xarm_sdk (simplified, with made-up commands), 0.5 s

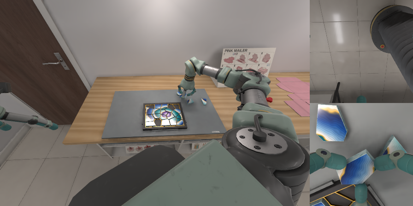R 466 -513 57, 0 -1 -100, -100 -4 0, 41, tips 0 -30 133, 24 13 132, -25 14 132. L 395 220 316, 0 0 -100, 0 -100 0, 142, tips 0 82 147, 71 -41 147, -71 -41 147. Base. Head -31 48. Camera 93 -42 611, 57 -34 -75, -51 -86 0
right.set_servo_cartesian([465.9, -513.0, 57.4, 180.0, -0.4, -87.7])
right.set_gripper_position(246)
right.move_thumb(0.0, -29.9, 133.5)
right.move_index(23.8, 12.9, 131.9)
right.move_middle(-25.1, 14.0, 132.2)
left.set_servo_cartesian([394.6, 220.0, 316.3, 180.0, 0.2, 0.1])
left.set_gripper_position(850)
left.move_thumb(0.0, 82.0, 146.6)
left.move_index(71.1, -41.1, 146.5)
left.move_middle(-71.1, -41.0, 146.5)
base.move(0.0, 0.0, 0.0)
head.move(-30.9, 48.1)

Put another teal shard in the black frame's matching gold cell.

right.set_servo_cartesian([447.1, -405.2, 56.1, 180.2, 0.0, -145.8])
right.set_gripper_position(158)
right.move_thumb(0.0, -23.2, 130.3)
right.move_index(17.5, 9.6, 128.5)
right.move_middle(-17.3, 9.0, 128.5)
left.set_servo_cartesian([394.7, 219.9, 316.2, 180.0, 0.1, 0.1])
head.move(-30.7, 48.0)
